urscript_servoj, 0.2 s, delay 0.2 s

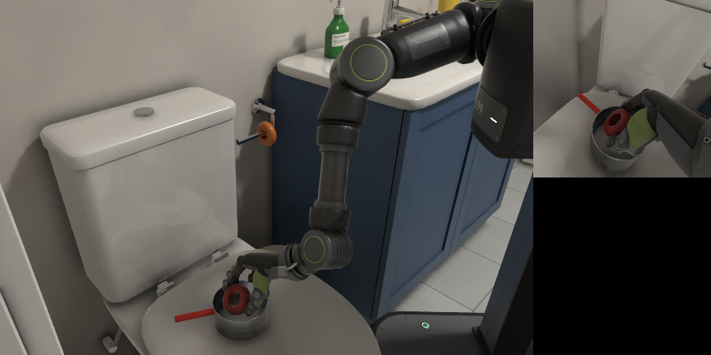R joints 83 -13 31 72 50 63 1, 512 43 66, 41 23 -88, 60 -79 8, 50, tips 16 17 113, 26 84 113, 7 83 114, -12 48 56, -26 45 51. Torso joints 605. Camera 434 637 674, 4 -86 -50, -100 -4 -1
servoj([1.4435, -0.2187, 0.5375, 1.2546, 0.8697, 1.0991, 0.0210])
rq_move(102)
set_thumb([0.016, 0.017, 0.113])
set_index([0.026, 0.084, 0.113])
set_middle([0.007, 0.083, 0.114])
set_ring([-0.012, 0.048, 0.056])
set_little([-0.026, 0.045, 0.051])
set_torso([0.605])

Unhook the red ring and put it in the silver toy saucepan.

rq_move(86)
set_thumb([0.016, 0.014, 0.113])
set_index([0.026, 0.086, 0.113])
set_middle([0.007, 0.085, 0.114])
set_ring([-0.012, 0.048, 0.055])
set_little([-0.025, 0.046, 0.051])
